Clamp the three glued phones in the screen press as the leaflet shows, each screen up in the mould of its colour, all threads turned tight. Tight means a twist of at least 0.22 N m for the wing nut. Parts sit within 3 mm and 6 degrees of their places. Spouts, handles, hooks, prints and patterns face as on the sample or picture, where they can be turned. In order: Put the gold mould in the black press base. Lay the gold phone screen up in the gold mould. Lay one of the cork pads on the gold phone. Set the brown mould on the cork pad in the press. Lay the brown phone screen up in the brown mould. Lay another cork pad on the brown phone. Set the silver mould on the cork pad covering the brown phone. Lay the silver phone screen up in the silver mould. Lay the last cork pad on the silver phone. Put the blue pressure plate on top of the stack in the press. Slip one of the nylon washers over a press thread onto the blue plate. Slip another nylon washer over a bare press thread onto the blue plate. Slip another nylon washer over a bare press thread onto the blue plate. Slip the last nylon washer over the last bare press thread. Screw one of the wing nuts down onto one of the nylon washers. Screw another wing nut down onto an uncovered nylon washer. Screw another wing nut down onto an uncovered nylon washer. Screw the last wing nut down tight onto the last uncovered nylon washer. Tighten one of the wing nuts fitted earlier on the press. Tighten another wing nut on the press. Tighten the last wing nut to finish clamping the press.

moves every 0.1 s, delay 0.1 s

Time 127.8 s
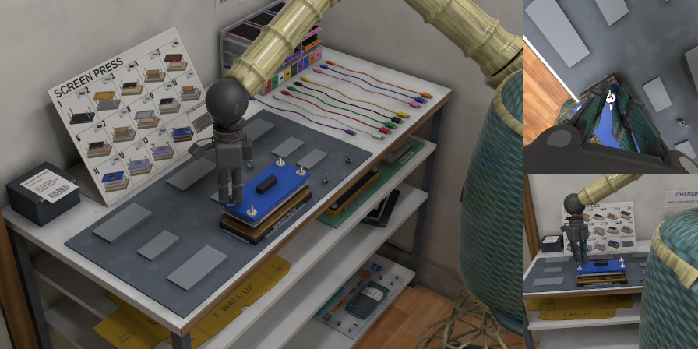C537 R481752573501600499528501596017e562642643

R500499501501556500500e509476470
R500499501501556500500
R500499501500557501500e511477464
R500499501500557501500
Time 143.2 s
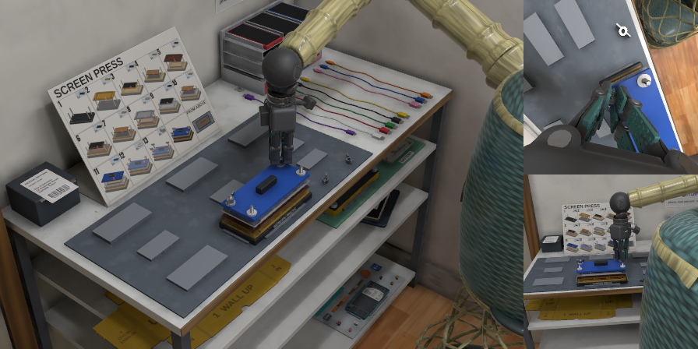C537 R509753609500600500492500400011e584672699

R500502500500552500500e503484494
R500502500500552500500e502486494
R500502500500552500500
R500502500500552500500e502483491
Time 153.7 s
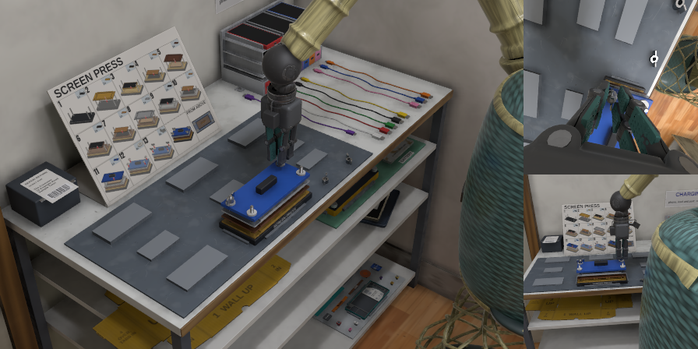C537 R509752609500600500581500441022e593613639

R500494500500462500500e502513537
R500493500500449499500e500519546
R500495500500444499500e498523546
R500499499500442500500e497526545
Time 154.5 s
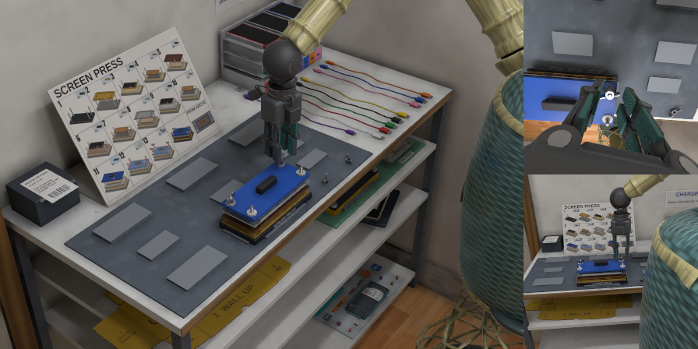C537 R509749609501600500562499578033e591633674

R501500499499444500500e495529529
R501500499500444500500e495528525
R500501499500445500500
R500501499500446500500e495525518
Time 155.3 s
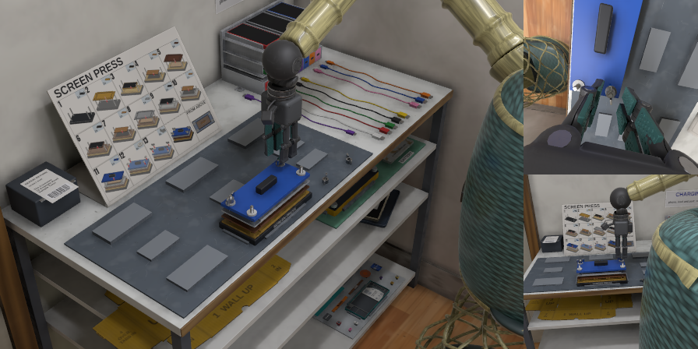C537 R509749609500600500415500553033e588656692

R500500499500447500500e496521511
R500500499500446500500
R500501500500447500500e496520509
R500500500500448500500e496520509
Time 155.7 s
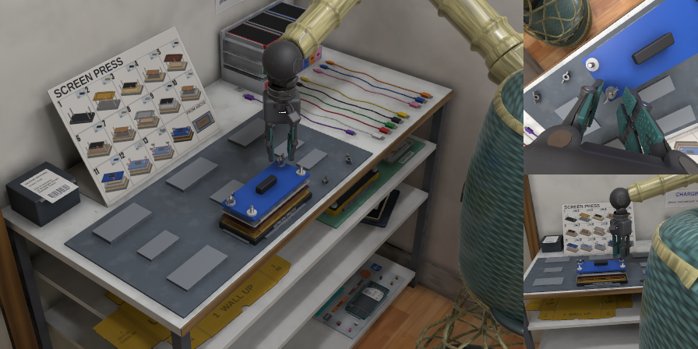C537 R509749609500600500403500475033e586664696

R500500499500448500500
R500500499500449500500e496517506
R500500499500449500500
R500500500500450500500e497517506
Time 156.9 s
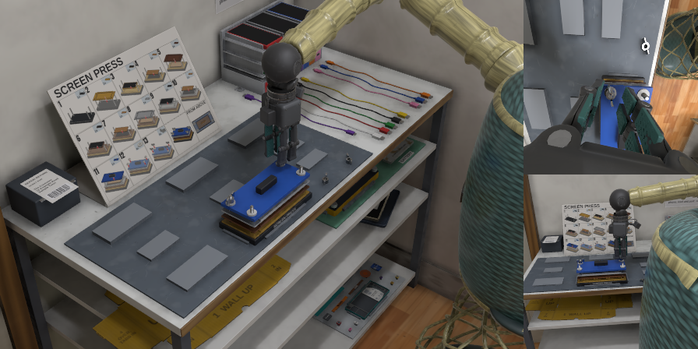C537 R509752609500600500554500416022e583681702

R501501499500548500500e501490497
R501501499500551500500e502487496
R500500499500552500500
R500499500500551500500e503486496
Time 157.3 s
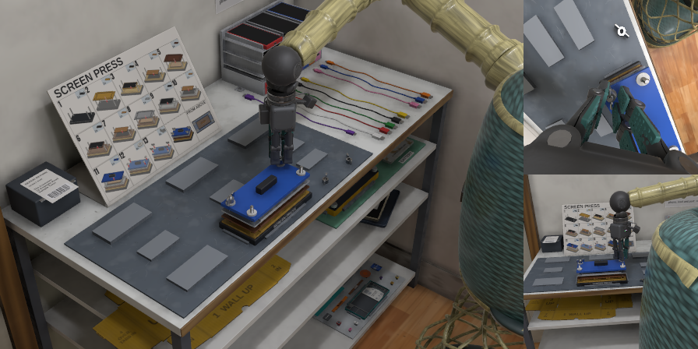C537 R509752609501600500492500400017e584675700

R500499500500551500500
R500500499500552500500e502486495
R500500499500551500500
R500500500500551500500e503484494
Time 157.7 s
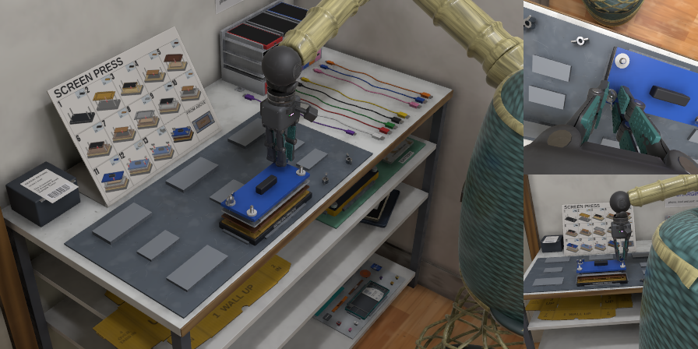C537 R509752609501600500424500435017e585669698

R500499500500551500500e503484493
R500499500500551500500e503483492
R500499500500552500500e503482491
R500499500500553500500e503481490
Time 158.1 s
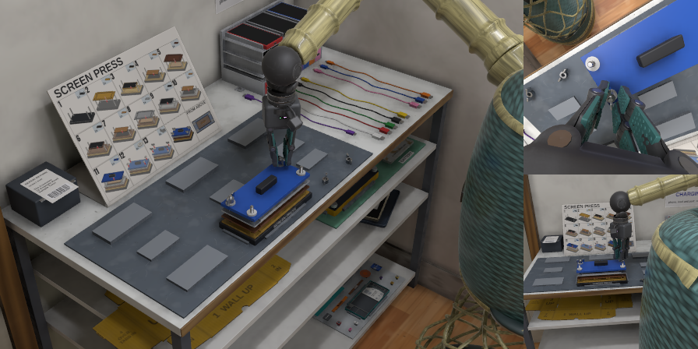C537 R509752609500600499400500508018e586662695

R500500500501553500500e503480489
R500500500501553500500
R500500500500554500500e504478486
R500499500500553500500e504480487
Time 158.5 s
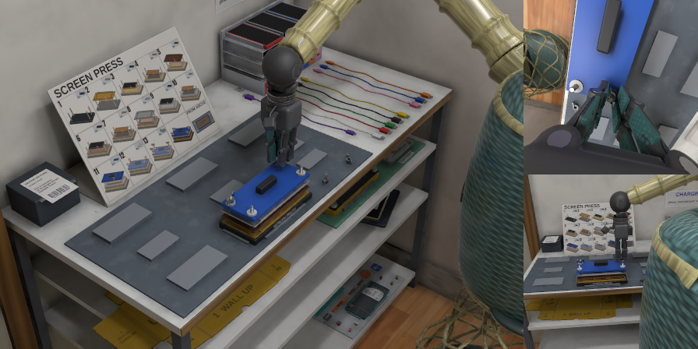C537 R509752609500600500437500578018e587652689

R500499501500553500500
R500499501500554500500e504475482
R500499500500554500500e503476481
R500500501500555500500e504475478
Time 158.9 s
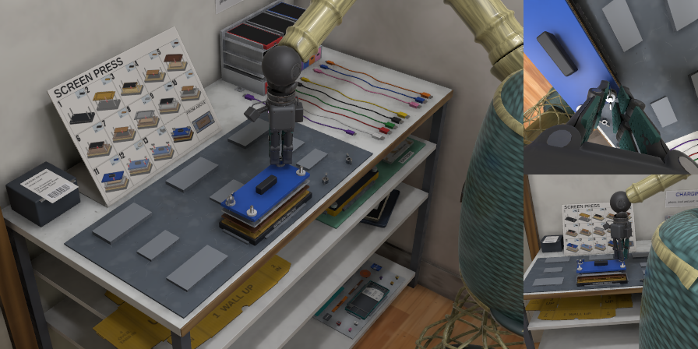C537 R509752609500600499514501599017e589642681

R500500501501556500500e504473474
R501499500501556500500
R500499500500556500500e504472468
R500499501500557500500e504474467
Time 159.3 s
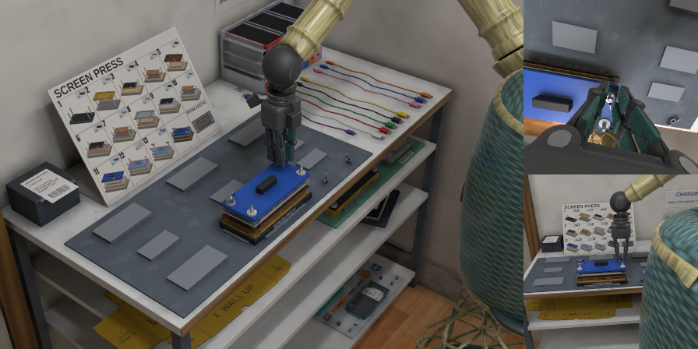C537 R509752609500600500583500555018e590630669

R500500501500558500500e504473462
R500500500501558500500e504473458
R500499500501554500500
R499499500500542500500e503482466
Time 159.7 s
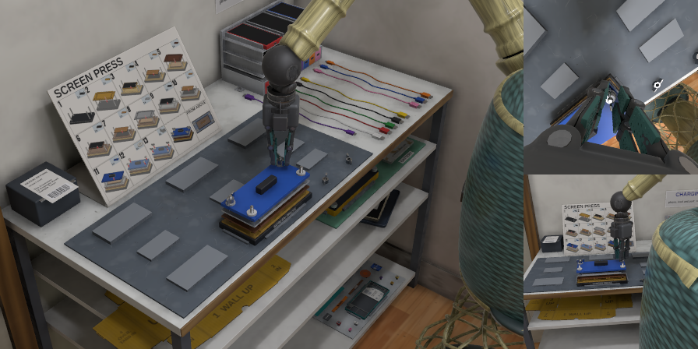C537 R509752609501600500596499471018e592618651

R499499501500529501500
R500499501500513501500
R500500500500503500500
hold
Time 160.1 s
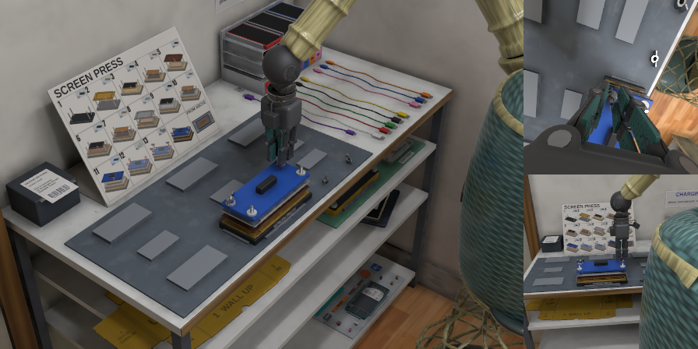C537 R509752609500600499579500439017e592615645

hold
R500497500501487500515e501505513
R500494500501473500500
R501494500500459500500e501515535
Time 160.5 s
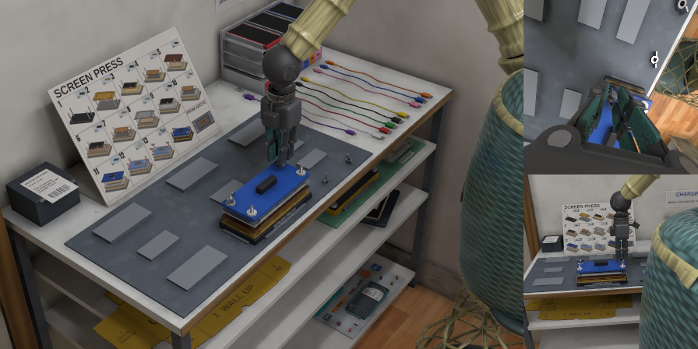C537 R509751609501600500587500451023e593617650

R500494499500447500500e500522543
R500496499500442499500e497526543
R500499499500442499500e496529541
R500500499499442500500
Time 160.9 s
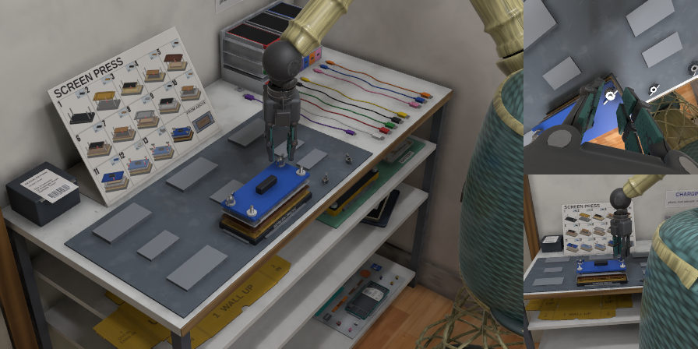C537 R509749609501600500596499528033e592628668

R500500500499442500500e495529533
R500500500500443500500e494529530
R500501499500444500500e494528525
R500500499500445500500e495527522
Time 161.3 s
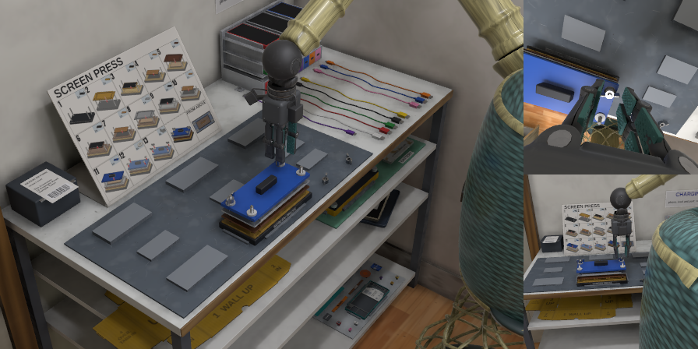C537 R509749609500600500540500592033e590641681

R500500499500446500500e495526520
R500501499500447500500e495524518
R500501499500447500500e495524516
R500504500500461500500
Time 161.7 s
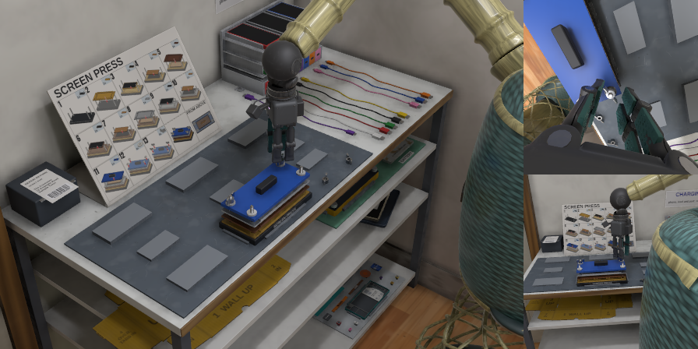C537 R509749609500600500459501591033e588652690

R500509500500484500484
R500508499500511500500e497499497
R500504499500536500500e500488491
R500501500501550500500e503479485
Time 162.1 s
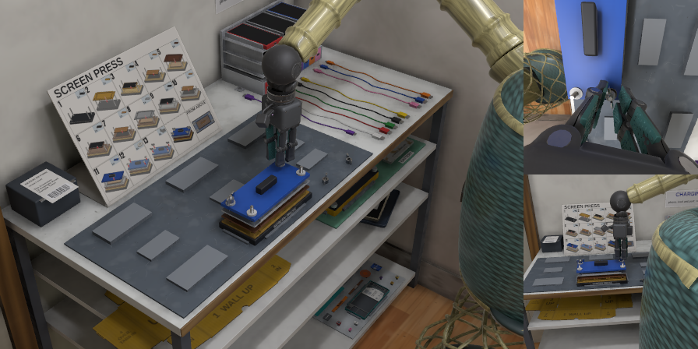C537 R509752609500600499452501588017e587652689

R500500500501553500500
R500500501500554500500e505475481
R500500501500555500500e504476481
R501500501500555500500
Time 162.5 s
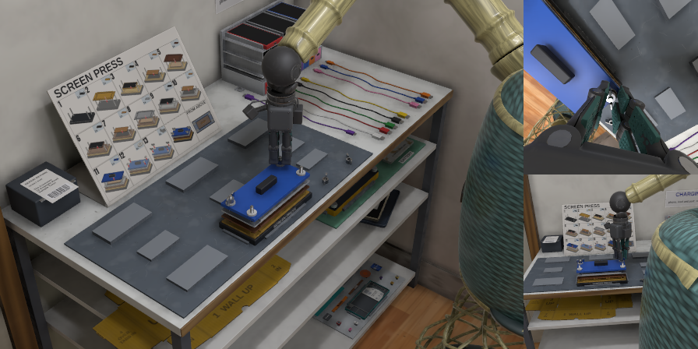C537 R509752609500600499530500595017e589641681

R500499500500556500500e505472473
R500499500501556500500e504474471
R500499501501558500500
R500499500500559500500e505471463
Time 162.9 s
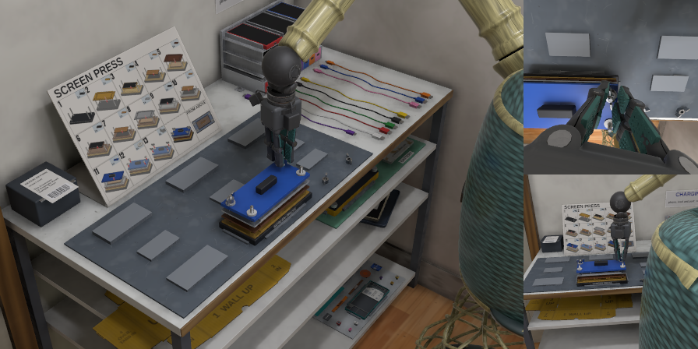C537 R509753609501600500592500540017e590629667

R501499500500559500500e505473462
R500499501500555500500e504475460
R500499500501545501500e503480465
R499499500501532501500
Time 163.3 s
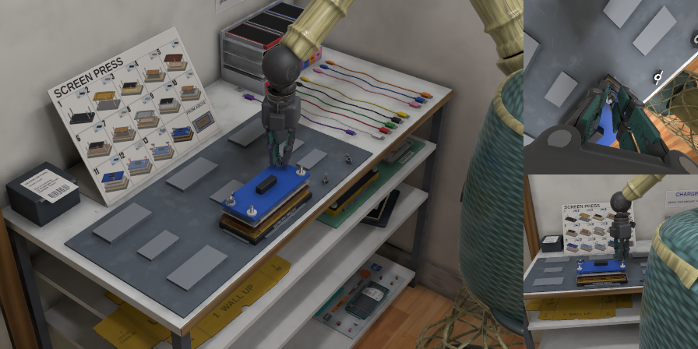C537 R509753609501600499590499457017e592618651

R499500501500516500500
R499500501
hold
hold
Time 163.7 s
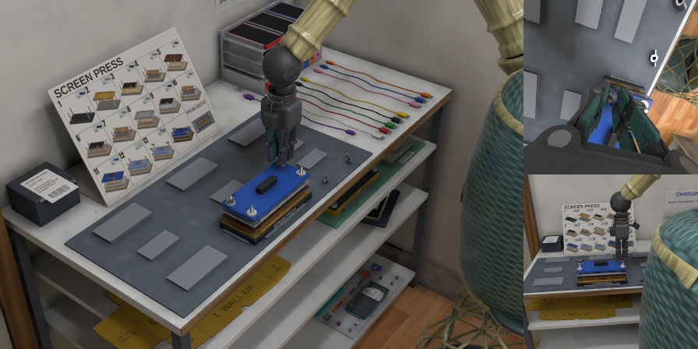C537 R509752609501600499579499439017e592617648

R499494500
R500487501
R505483503500496500500
R512484506500493500509
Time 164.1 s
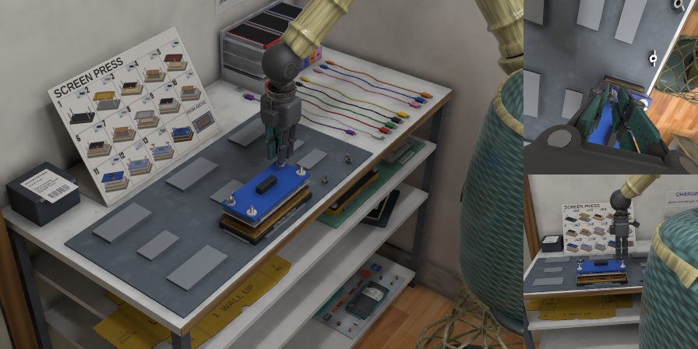C537 R510748609501600500580499441017e595615648

R520491512500489500500e521497520
R527501516500485500500e521501528
R534510521500481500500e522504532
R538514523500478500500e524505534
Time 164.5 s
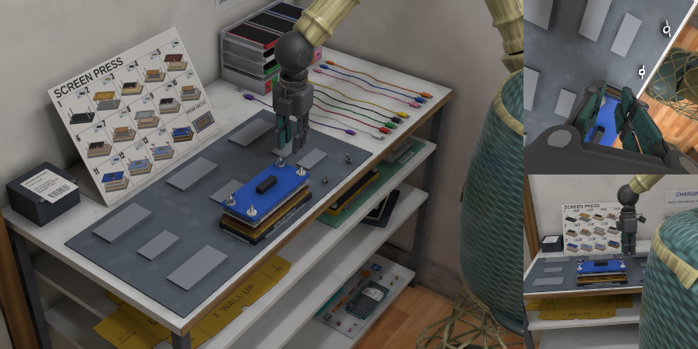C537 R521748616500600500591500460026e605615659

R540516523500477499500e525507536
R541516524500477499500e525509535
R541517524500477500500e527510534
R540517523500478500500e527512533
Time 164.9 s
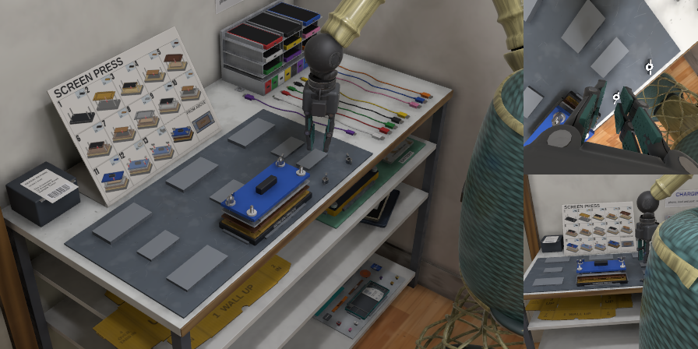C537 R537754625500600499599500490026e617619675

R535518520501481499500e522513528
R528518517501484499500e516512522
R520514512500489499500
R512508507500493500500
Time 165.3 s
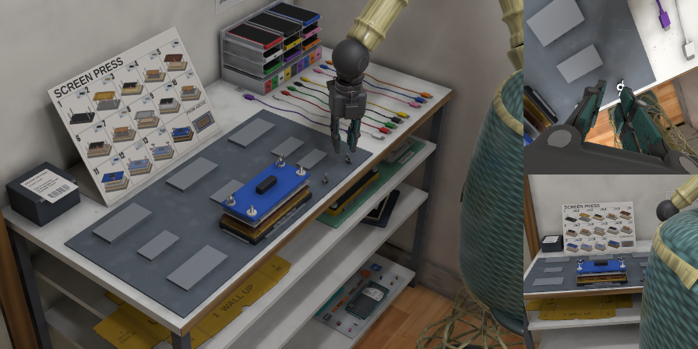C537 R552762634500600499599500517026e625624685

hold
R501500500
hold
hold
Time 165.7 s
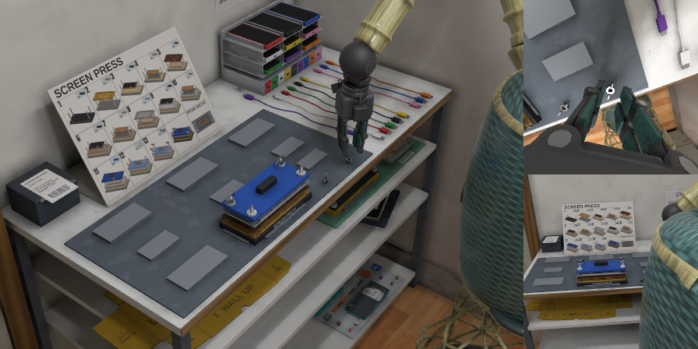C537 R554763635500600500598500521026e626624686

R499506500
R499513500500499500500
R500518500e484505499
R500519499500499500500e482506499
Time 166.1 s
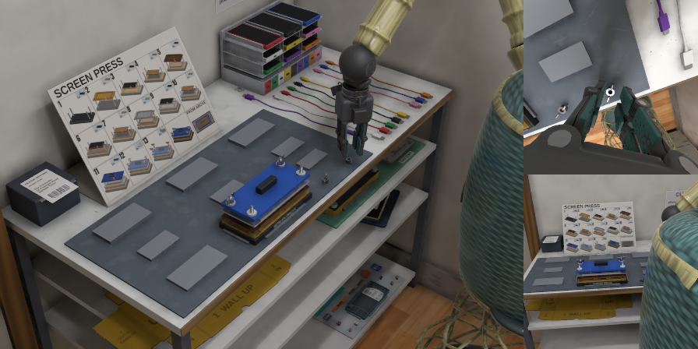C537 R554767635500600500598500522026e622625686

R500515500e486505498
R500509500500500500474e492503499
R500503500e497501499
Re499500499
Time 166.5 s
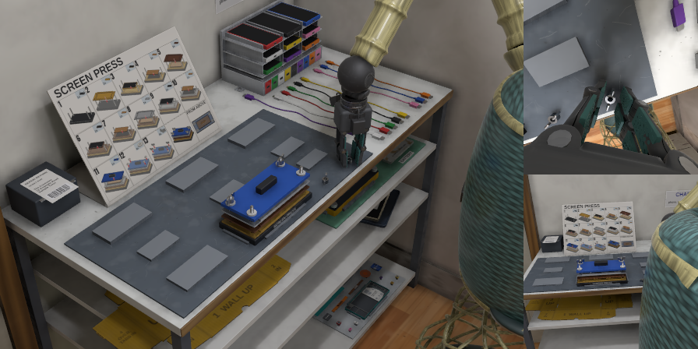C537 R554773635500600500597500523019e618626685

R500500499
R500499499500499500500
R499494498500497500500
R496488496500493500500
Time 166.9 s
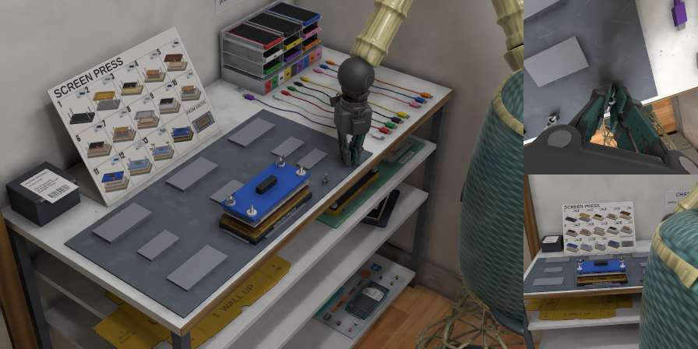C537 R554773635500600500597500524011e618626685

R491482490500483500500e505504507
R486477484500473500500e502508509
R481477478500463500500e494511509
R477478473500455500500e485515509
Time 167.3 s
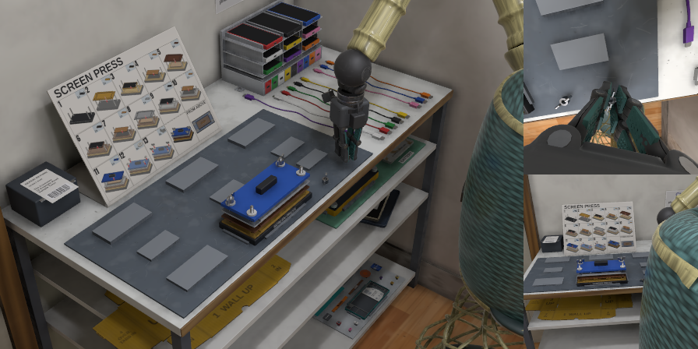C537 R549764630500600500585500553011e619629688

R474479471500450500500e480517507
R473479470500448500500e477518505
R474479470499448500500e475518503
R473479470499448500500e474517500
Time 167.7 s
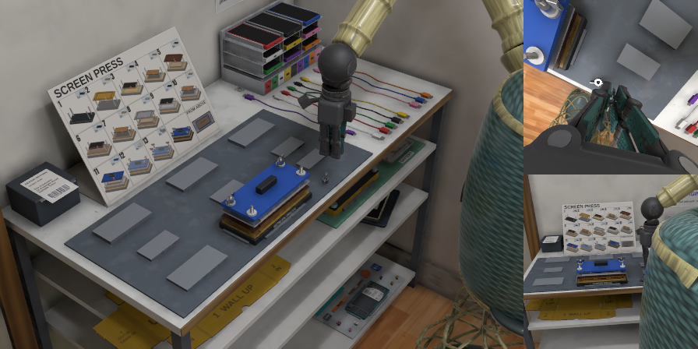C537 R537754617500600500525499597011e609636690

R473480470500449500500e472517498
R475482471500451500500e472516496
R477487474499455500500e474515495
R481493479499463500500e477514495
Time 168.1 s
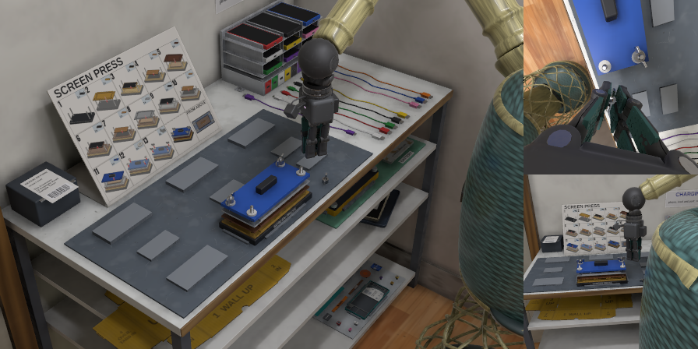C537 R525745604501600500445501583011e597643688

R487497486500475500500e483511497
R493499491500485501500
R497500496500493501500
hold
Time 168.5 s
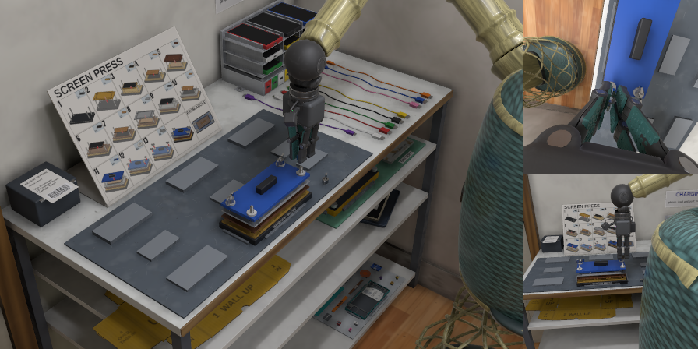C537 R521744600500600500425500566011e591646687

hold
R500505500
R500510500
R500512500
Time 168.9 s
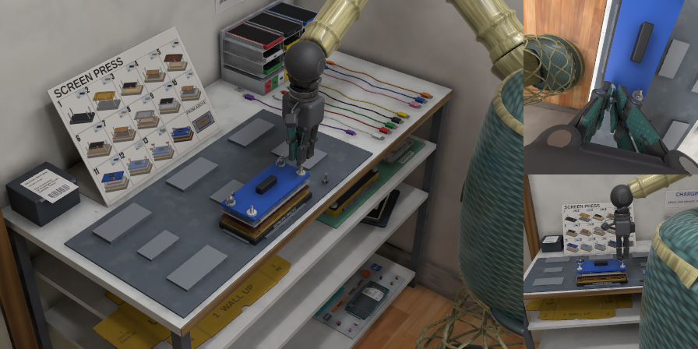C537 R521746600500600500425500566011e590647687

R500512499
R500511499
R500510500
R500509500e496507503
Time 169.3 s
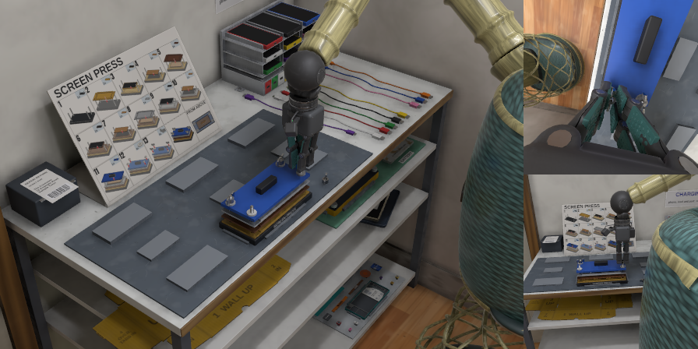C537 R521752599500600500425500566011e589648687

R500507500500502500500e497506502
R500503500500511500500
R500502501500523500500
R500502501500537500500e503483488
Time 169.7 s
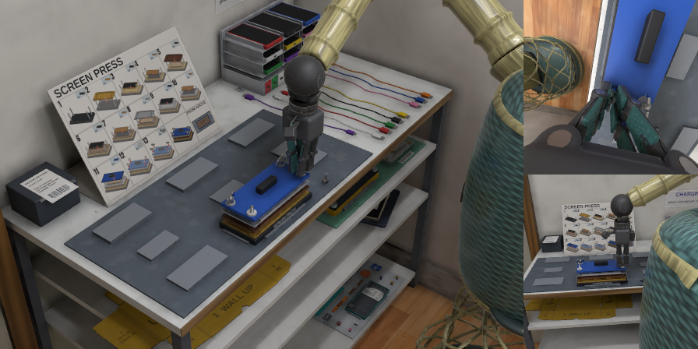C537 R521753599500600500433500574011e589647685

R500502500500549500500
R500502500500555500500e505474478
R500502500501556500500
R500502501501556500500e505473472
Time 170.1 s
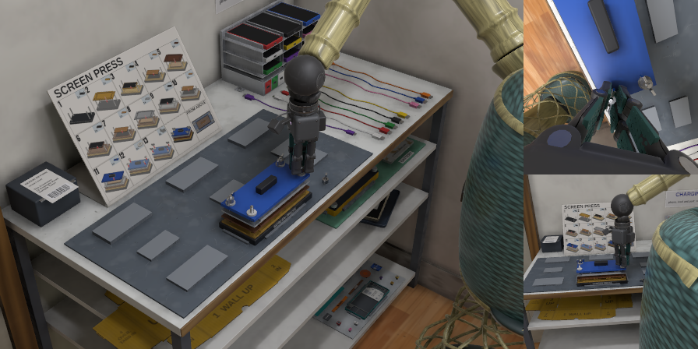C537 R521753599500600500510500600011e591636676

R500502501500556500500
R500502501500556500500e506471466
R500502501501556500500
R500502501501556499500e505472459
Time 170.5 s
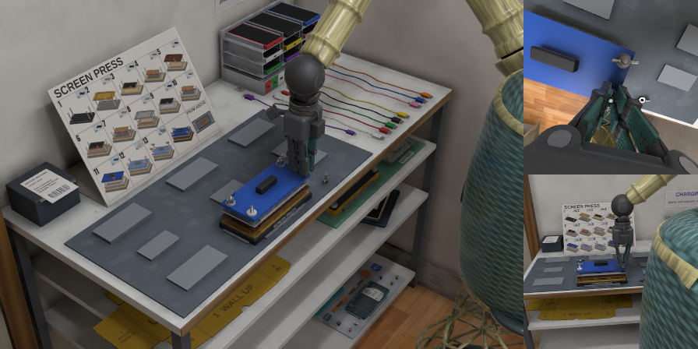C537 R521753599500600499574501567011e593623662

R499501501501556500500
R499501501501555500500e506475453
R499501501501554500500
R499501501501543500500e504483460
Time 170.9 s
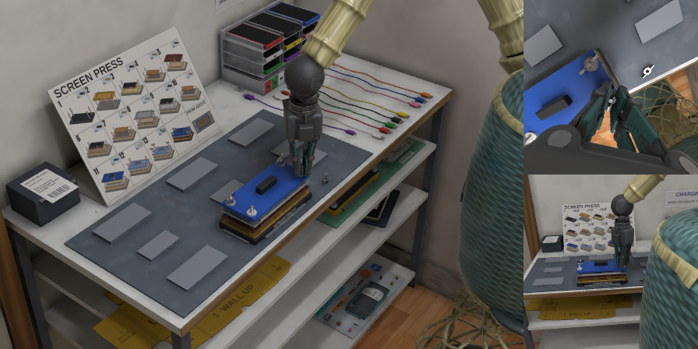C537 R521753599501600499600499490011e596613644

R499501501501531500500
R499501501501517500500
hold
hold
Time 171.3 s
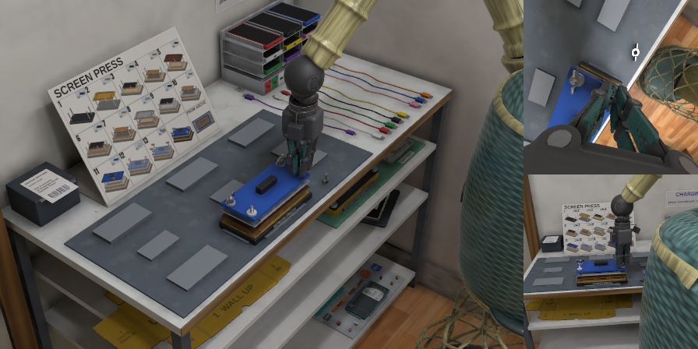C537 R521753599501600499588499453011e596610636

R499501501501500500522
hold
hold
hold
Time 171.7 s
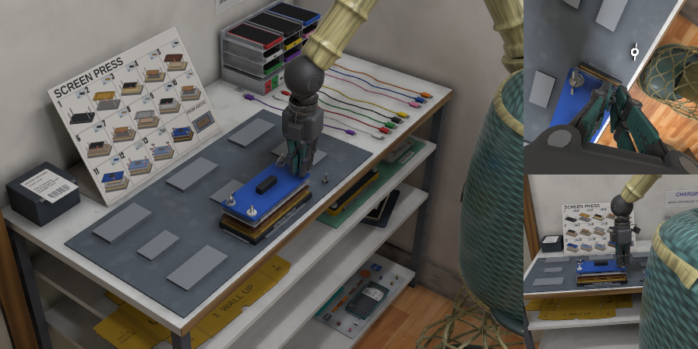C537 R521753599501600499588499453011e596610636

hold
hold
R500498500500498501500
R501495500500488500500e502503515
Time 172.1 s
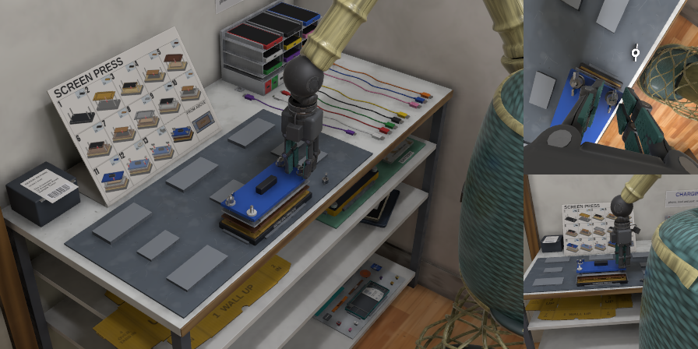C537 R521754599501600500588499453033e597610636

R501491499500474500500e502507528
R500489499500459500500e502513539
R500489499500447500500e500520548
R500493500500443499500e496525549
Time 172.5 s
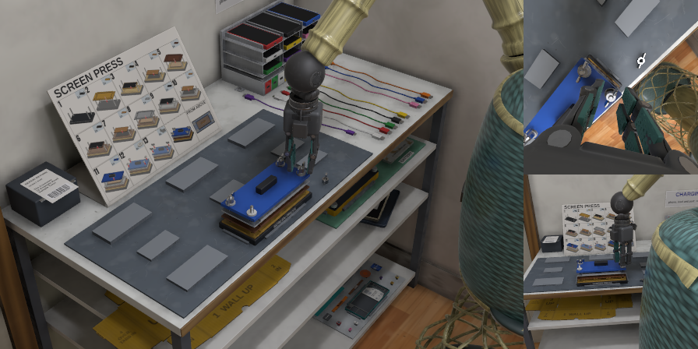C537 R521749599500600500600500500033e598615652

R500498500500442499500e492529546
R500501499500441500500
R500501499499442500500e491531538
R500500500500443499500e491532536
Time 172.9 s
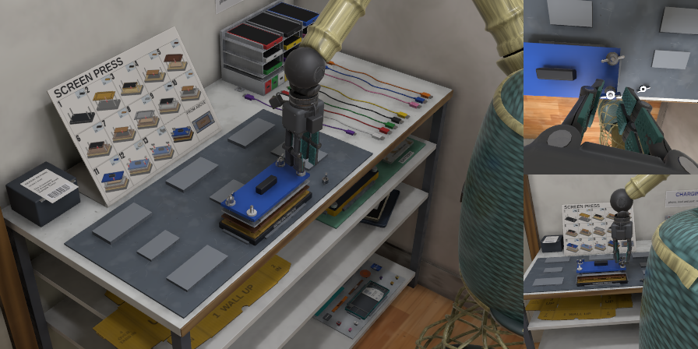C537 R521748599500600500562500578033e594628670

R500501501500444500500
R500501499500444500500e492530527
R500500499500445500500
R499500500500445499500e493528522
